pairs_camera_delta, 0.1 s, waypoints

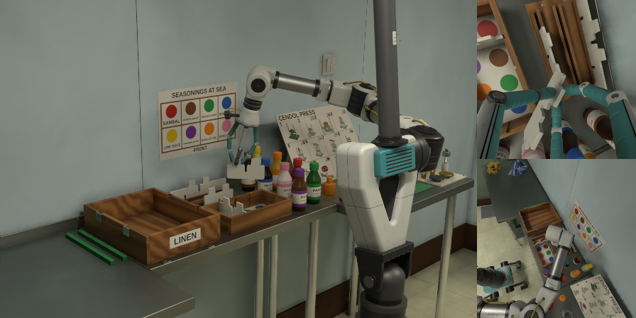R -6 8 2104, -24 88 41, 9 -40 91, 10, tips 0 -6 199, 11 7 201, -12 7 200. Base. Camera 1555, 1 -96 -27

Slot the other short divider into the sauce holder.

position x=+24 y=+6 z=-20 rotation rx=-0.8 ry=+15.8 rz=+4.3 grip=-10 thumb thumb_x=+0 thumb_y=+13 thumb_z=-5 index index_x=-3 index_y=-10 index_z=-2 middle middle_x=+2 middle_y=-9 middle_z=-2 | base forward=+0 left=+0 turn_left=+0.0
